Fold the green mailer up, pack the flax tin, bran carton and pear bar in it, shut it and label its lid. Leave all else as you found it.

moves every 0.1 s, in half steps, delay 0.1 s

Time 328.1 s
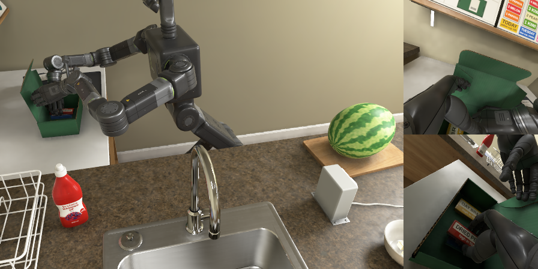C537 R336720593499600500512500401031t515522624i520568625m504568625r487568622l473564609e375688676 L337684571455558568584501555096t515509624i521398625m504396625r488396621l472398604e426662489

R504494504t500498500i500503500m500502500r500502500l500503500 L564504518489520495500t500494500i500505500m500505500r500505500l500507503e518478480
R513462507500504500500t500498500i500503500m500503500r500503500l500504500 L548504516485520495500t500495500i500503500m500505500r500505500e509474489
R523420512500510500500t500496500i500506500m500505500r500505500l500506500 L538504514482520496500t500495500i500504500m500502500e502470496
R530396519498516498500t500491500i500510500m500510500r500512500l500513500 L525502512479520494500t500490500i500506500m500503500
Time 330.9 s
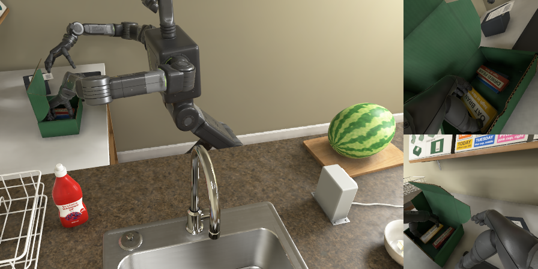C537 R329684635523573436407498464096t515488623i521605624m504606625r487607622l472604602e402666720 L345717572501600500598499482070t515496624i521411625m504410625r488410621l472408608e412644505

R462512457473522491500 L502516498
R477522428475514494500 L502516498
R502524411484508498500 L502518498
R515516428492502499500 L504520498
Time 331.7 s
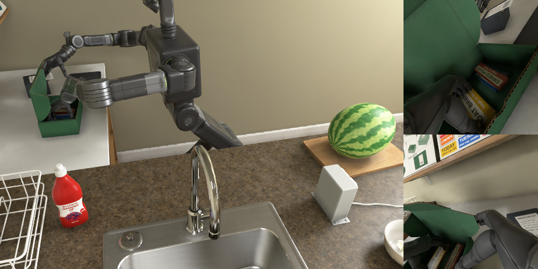C537 R324688619516557420402500480096t515488623i521605624m504606625r487607622l472604602e397676714 L344720572499600500598501482071t515498624i521411625m504412624r488410621l472408608e412647505

Li501499501m500497502
Lt501496501
R498500496i501501500
Lt501498500i500498500
Lt501495500i500501499m500500501
Lt501491500i499504500m500501500
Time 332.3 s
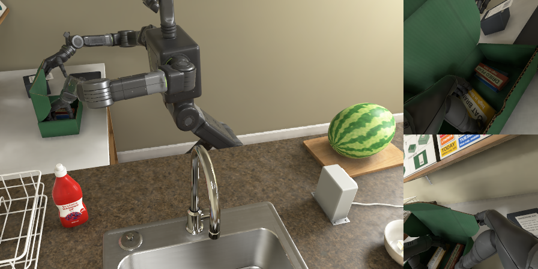C537 R324688619516557420402500480096t515488623i522606624m504606625r487607622l472604602e397676714 L344720572499600500598501482071t515497624i521410626m504412625r488410621l472408608e412647505

Ri499500500 Lt501489500i500505500m500502500
Lt501491500i500503500m500501500
R508500499 Lt501494501i500501500m500500501
R532504503 Lt501495501
R553508507e536456539 Lt501496500
R565510510i500499500 Lt500497500
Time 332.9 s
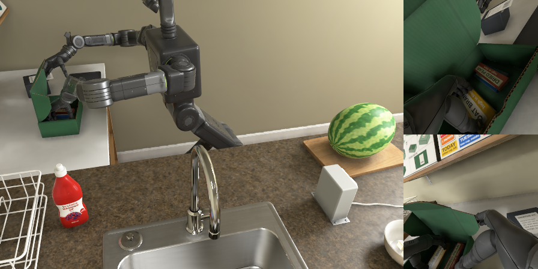C537 R326688619516557420402500480096t515488623i521607624m504606625r487607622l472604602e399675716 L344720572499600500598501481069t515496624i521412625m504412625r488410621l472408608e412647505

R564510502
R563506486500502500500i500498501
R553500467500504500500 Lt501498501i500499500
R541490448500510498500m501498500
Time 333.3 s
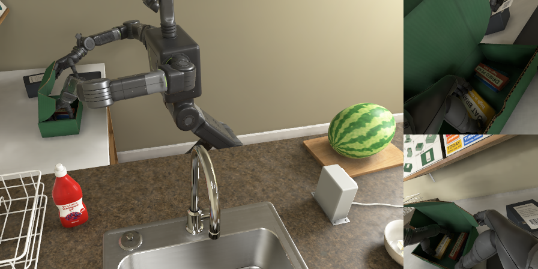C537 R338690620515557420402499481096t515488623i521609623m503608625r487607622l472604602e406664723 L344720572499600500598501482070t514497624i521412625m504412625r488410621l472408608e412647505

R524484435500516498500i502494502 Lm500499500
R511482429500520500500i502493503 Lt501498500
R499482430500524502500i503493503
R487482431500526502500
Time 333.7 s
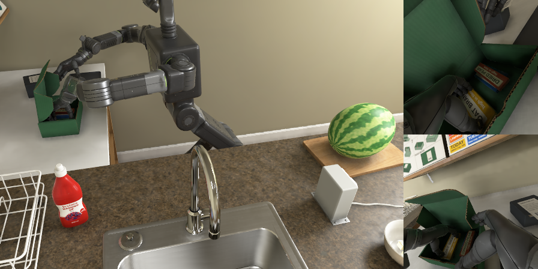C537 R344689609508558419400501491096t515488623i520608623m504606625r487607622l472604602e402672719 L344720572499600500598501482070t514496624i521411625m504412625r488410621l472408608e412647505

R477484432500526500500i502495502
R468488435500526500500
R462490439500524500500i502500500
R455488446500518500500i502502499
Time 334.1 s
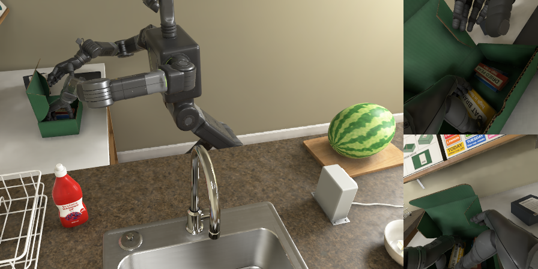C537 R340686597493558419400500509096t515488623i521601626m504606625r487607622l472604602e393689703 L344720572499600500598501482070t514496624i521411625m504412624r488410621l472408608e412647505

R458488456500512500500i501503499
R473494474500506502500i501506498
R489498489i500507498m500501500
Ri500507498
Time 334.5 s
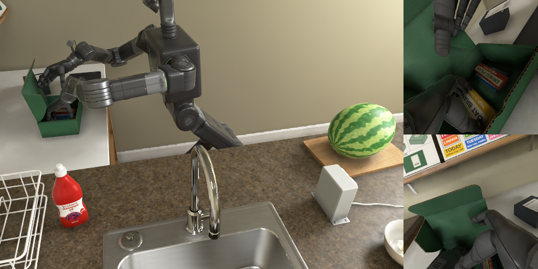C537 R332684589485557419402500518096t515488623i522601626m504605625r487607622l472604602e386694690 L344720572499600500598501481070t515496624i521411625m504412624r488410621l472408608e412647506

R500498498i500507497
hold
Ri499506498
hold
Ri500507497
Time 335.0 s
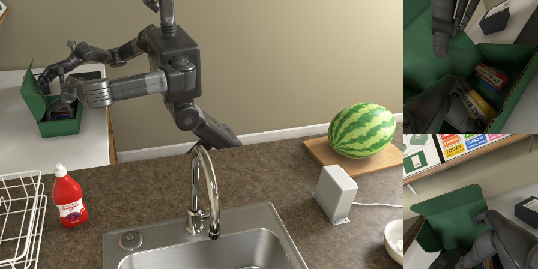C537 R332684589485557419402499518096t515488623i522604625m504606625r487607622l472604602e386694690 L344720572499600500598501481070t515496624i521411625m504412624r488410621l472408608e412647506

hold
R500500498i500505498
R521502508496490498500
R546502520488476499500
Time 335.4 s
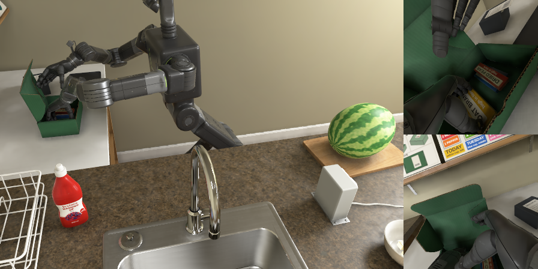C537 R333684589485557419402499518096t515488623i521607624m504606625r487607622l472604602e386694690 L344720572499600500598501481070t515496624i521411625m504412624r488410621l472408608e412647506

R565502528484464500500
R573502529484460500500i500501500e555454595
R572500535484462500500e556432599
R565496546486464499500i500498501
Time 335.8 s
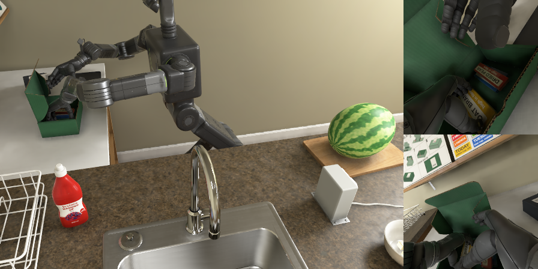C537 R346684594505549413400500495096t515488623i521610623m504606625r487607622l472604602e395689704 L344720572499600500598501482070t515496624i521411625m504412624r488410621l472408608e412647506

R541490570492474499500i500497501
R509480594500486500500i500497501 L506516497
R487476598508494501500i500498501 L508494499
R478476588514498501500 L510462501500498498500
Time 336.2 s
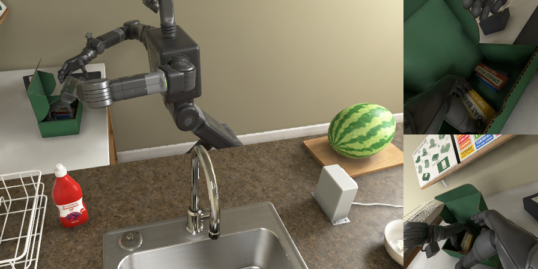C537 R353682610518546413402500480096t515488623i521606624m504606625r487607622l472604602e406666723 L344720572499600500598501482070t515496624i521410625m503411624r488410621l472408608e412647505

R477476577518500500500 L510426503500496500500t500501500m501500501e508452495
R478478562526498498500 L515400505500494502500e510436497
R480480544532496497500 L519402510500494500500e508438503
R488488523 L515436509
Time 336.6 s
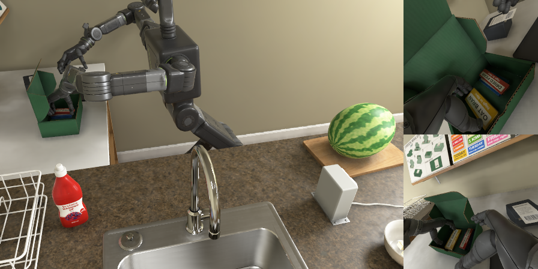C537 R348679625519558421402503479096t515488623i521606624m504606625r487607622l472604602e413643727 L346706573499600500599501485070t515496624i521411625m504411625r488410621l472408608e413640504

R495496507510500499500 L506476503500498500500
hold
hold
R502498498 L502498498
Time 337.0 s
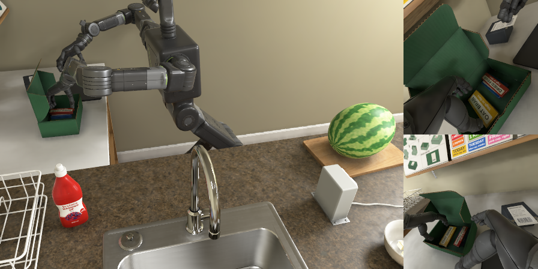C537 R347678627520563425402506479096t515488623i521606624m504606625r487607622l472604602e413644727 L347701574500600500599501486070t515496624i521411625m504411626r488410621l472408608e414635505

hold
hold
R496496502508498499500 L506478503500496500500
R491492509516498498500 L511460507500492500500
R487490513520498498500 L513446511500490500500
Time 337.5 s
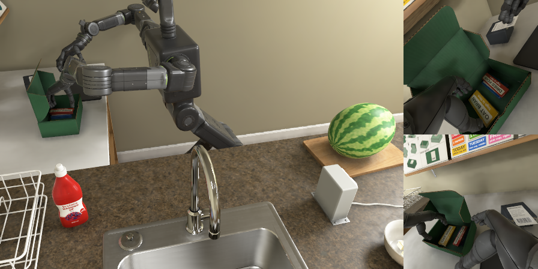C537 R346678627521565427403507478096t515488623i521606624m504606625r487607622l472604602e412645727 L348699575500600500599500488070t515496624i521411625m504411626r488410621l472408608e414634505

R485490515520500496500 L515444513500490498500
R479492514527498493500 L518426518500484500500e502450524
R471492513535496493500 L521408526500480500500
R464492505539494490500 L523396532500476500500
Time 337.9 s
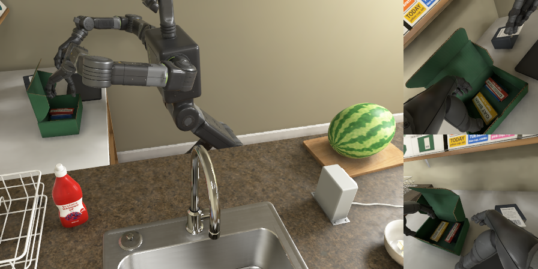C537 R342677631524575439403514479096t515488623i521606624m504606625r487607622l472604602e407658724 L351686578500600500600500497070t515496624i521411625m504411626r488410621l472408608e415628507

R464492499539492490500 L523402530500476498500
R463494491539490488500 L516436519
R463494487541490488500 L509472505500494500500
R462496486541490486500
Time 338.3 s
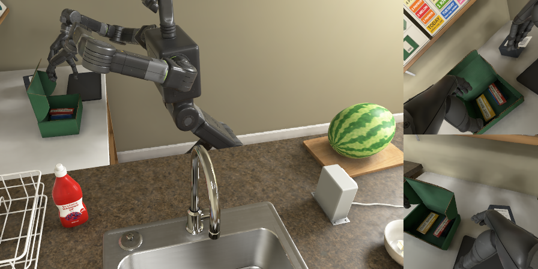C537 R335677632533586461406527479096t515488623i521606624m504606625r487607622l472604602e389669709 L354670583500600500600500510070t515496624i521411625m504411626r488410621l472408608e416617514

R465496487537490488500e439472429
R479496492524494494500e466474459
hold
R504498502504500500500
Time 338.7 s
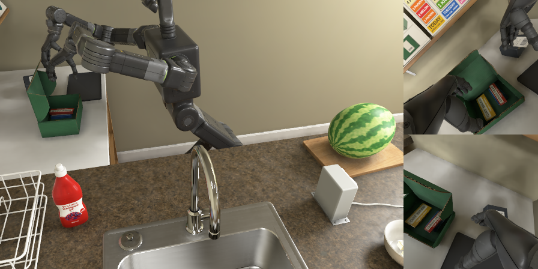C537 R329676631541589481409537481096t515488623i521606624m504606625r487607622l472604602e376665696 L354670582500600500599500510070t515496624i521411625m504411626r488410621l472408608e416616514

hold
R502498498
hold
hold
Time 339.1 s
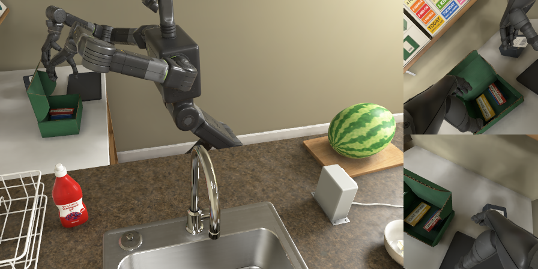C537 R329676632541590482409538482096t515488623i521606624m504606625r487607622l472604602e376665695 L354670583500600500599500510070t515496624i521411625m504411626r488410621l472408608e416616514

hold
R506496499 L506496497
hold
hold
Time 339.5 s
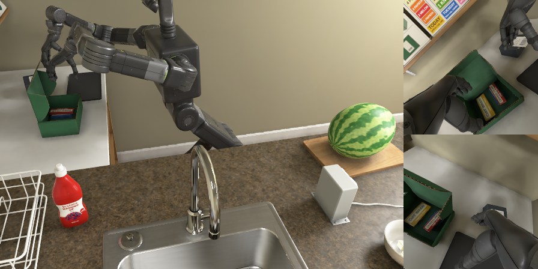C537 R329676631541590482409538482096t515488623i521606624m504606625r487607622l472604602e376665695 L354670583500600500599500510070t515496624i521411625m504411626r488410621l472408608e416616514

L504498498
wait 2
R499504492502498500500t500504501i500496501m500495500r500495500l500497502 L492462503500498500500
R496510484504496498500 L480426506e503470528
R494514480506496497500t500506501i500495501m500495500l500496502 L473402509500496500500e505462536
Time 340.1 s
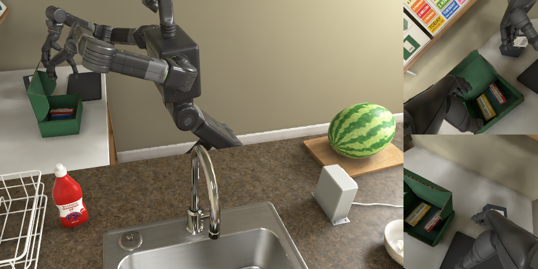C537 R329677631541590483409538481096t515489623i521604625m504605625r487606622l472604603e376665695 L354669582500600500599500510070t515496624i521411625m504411626r488410621l472408608e416616514

R492514481508498497500t500506500i500494500m500495500r500496499l500496502e488492481 L467408507500496500500e502468540
R492514481508498497500t499502500i500498500m500499500r500495500l500497502e489488485 L448432507
R492514481508496497500t499506501i500498500m500498500r500496500l500498501e489486485 L430462507
R492518481508496497500t500501500i500499500m500497500l500501500 L428508503
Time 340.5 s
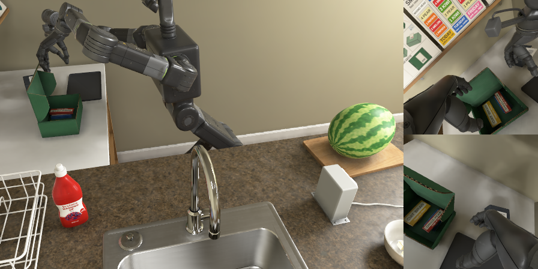C537 R327680628543589488411541481087t515496624i521597625m504599625r487599622l472599605e373664691 L346651584500600500599500513070t515496624i521411625m504411626r488410621l472408608e416610522

R492516481508498497500t500506500i500497500m500498500l500499500 L448540503500498502500
R494514480508498497500t500510501i500495501m500498500l500501500 L496550504
R494512480508496497500t500498500i500501500 L543540508
R496514480506496497500i500502500 L571528511e513490473
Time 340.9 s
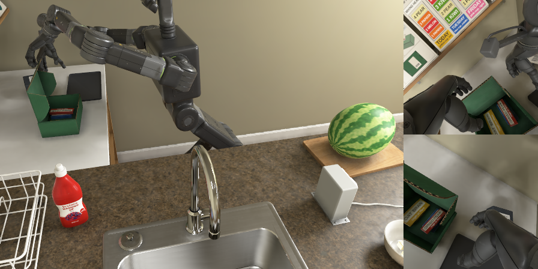C537 R325684625546589493412544482079t515502625i521595626m504597625r487597622l472597606e371663687 L336657586501600500599499513070t515496624i521411625m504411626r488410621l472408608e412615527

R494514480506496497500t500494499l500499500 L578528513500500500500e514488477
R494516482506498497500 L574532513e508494483
R492516483508498497500 L570536513e507498485
R490516481508498497500l500498501 L570540513m499500500
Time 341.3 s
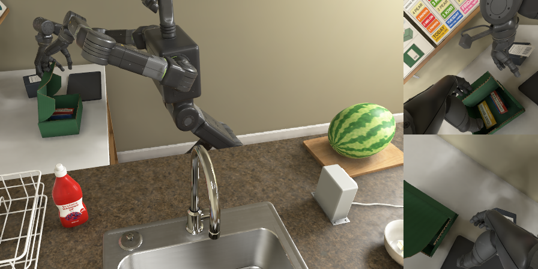C537 R324687621548588498414547481084t515498624i521596626m504596625r487597622l473597606e369663682 L349663588499600500599501513071t515496624i521410625m504410626r488410621l472408608e414613522

R492514481508496497500 L570544513m499501500
R494514480508496497500l500499501 L565548512
R494516482508496497500 L559554510
R492516481508498497500l500501500 L553558509m500503500
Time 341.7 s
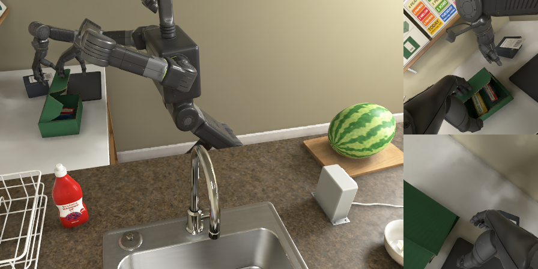C537 R322690618550586504415550482084t515498624i521597626m504596625r487597622l473596607e367664676 L362671591499600500599501513071t515496624i521411625m504409625r488410621l472408608e415613519

R492516481506498497500l500501499 L549562507e491512507
R492514481506496499500 L545564508e487516513
R494514482506496499500 L541562506
Rl499503499 L526542504
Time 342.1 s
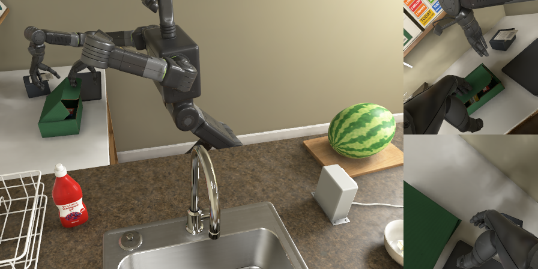C537 R320694615552585509417552482084t515498624i521597626m504596625r487597622l473594607e365663671 L372683593499600500599501513070t515496624i521411625m504411625r488410621l472408608e413616520

R501502494502500500500 L512516501
L504502500m500499500
hold
R502496500
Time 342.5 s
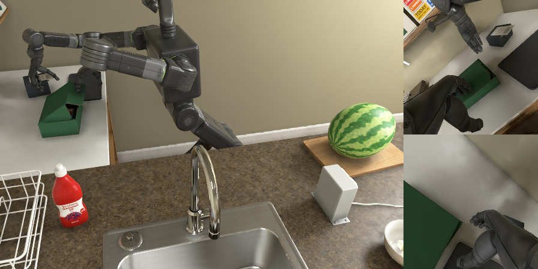C537 R319695613552585511417553483084t515498624i521597626m504596625r487597622l472597606e365663668 L375689593500600500599500513070t515496624i521411625m504411625r488410621l472408608e412618521

R504498482502500498500
R509502447501500492500
R514506418503500488500
R517506406503500488500
R517506406503500488500
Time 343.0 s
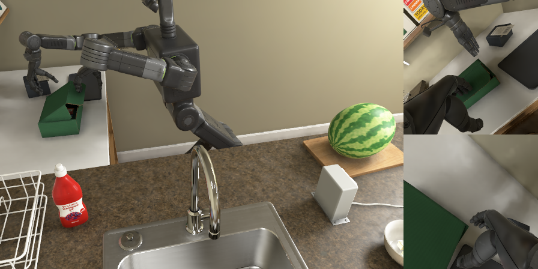C537 R321696605556582511420557483084t515498624i521597626m504596625r487597622l472597606e363663660 L375689593500600500599500513070t515496624i521411625m504411625r488410621l472408608e412618521

R517506408503500488500
R514514420504500484500
R510528437504500480500 Lm501499500
R510530459504500484500
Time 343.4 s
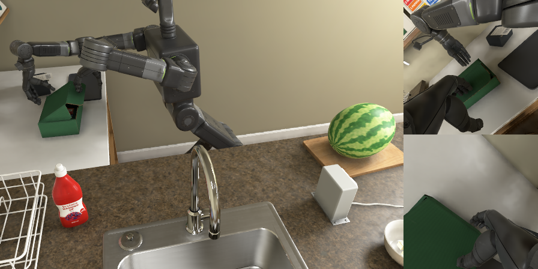C537 R324698587564576513426565485084t515498624i521597626m504596625r487597622l472597606e363661641 L375689593500600500599500513070t515496624i521411625m504411625r488410621l472408608e412618521

R512522483502500496500e505502485 Lm500499500
R516514498499500508500e495512533 Lm500499500
R517512506497500512500e493516551 Li500499500
R516508504497500510500 L518494504499498492500
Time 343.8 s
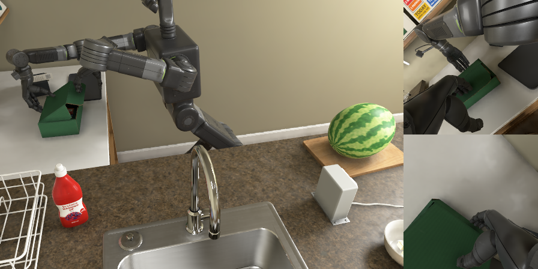C537 R326703582568572515429569486084t515498624i521597626m504596625r487597622l472597606e364661635 L375689593500600500599500513070t515496624i521411625m504411625r488410621l472408608e412618521

L549488509502498480500
L563494512505498469500
L555516511507498465500
L527528505503498472500
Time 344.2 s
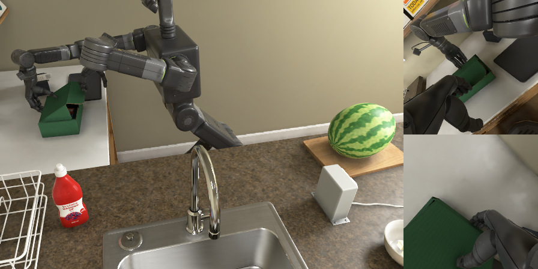C537 R327704583565575514426566485084t515497624i521597626m504596625r487597622l472597606e363662640 L382688595511599502598489514071t515496624i521410625m504410625r488410621l472408608e412618521

L496522498
L479518494e496510498
L477522492500500504500
L477528494501500508500
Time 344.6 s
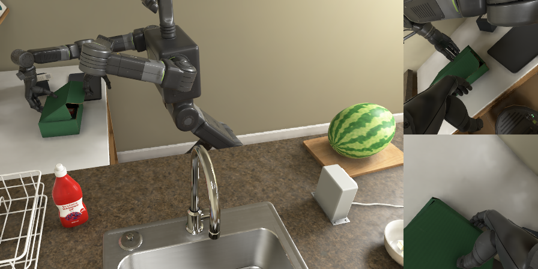C537 R327704583565575514427566485085t515497624i521597626m504596625r487597622l472597606e363662640 L384693595524597503596476515069t515496624i521410625m504414625r488410621l472408608e410622521

L477530494499500510500m499495500
R504502500 L475526492497500514500m499494500
L473524493498500516500m499493500
Rt501500501 L471518491498500520500
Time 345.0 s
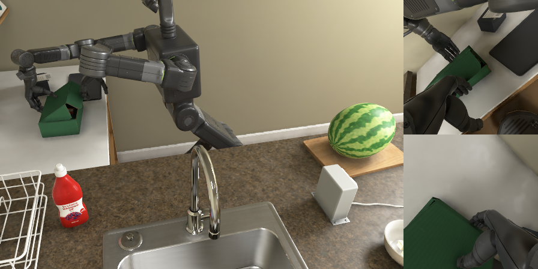C537 R327704583565575514427566485084t515497624i521597626m504596625r487597622l472597606e363662640 L380699594518598502597482515069t515496624i521410625m504414625r488410621l472408608e409625521

L467510491496500524500m500492500
L467504491495500529500
Rr500498500l500499501 L467498491495500535500m500493499
Rt500504500i500498500m500498500r500494500l500496502 L475496492497500530500m500492499
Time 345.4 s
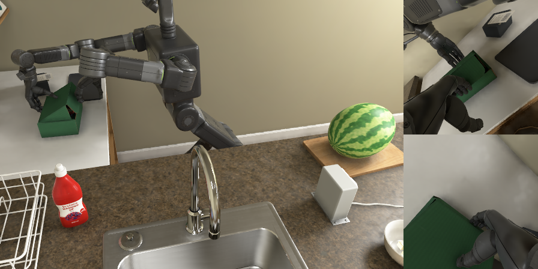C537 R327704583565575514427566485084t515497625i521597626m504596625r487597622l472597606e363662640 L373702593504600500599496515070t515496624i521410625m504413626r488410621l472408608e408626522

Rt500506500i500497500r500500499l500501500 L485496495498500518500e501490508
Rr500497500l500497501 Lm500491500e501492506
Rt500507501i500497501m500497500r500497500
Ri500496501r500495500l500497501 Lm500491500
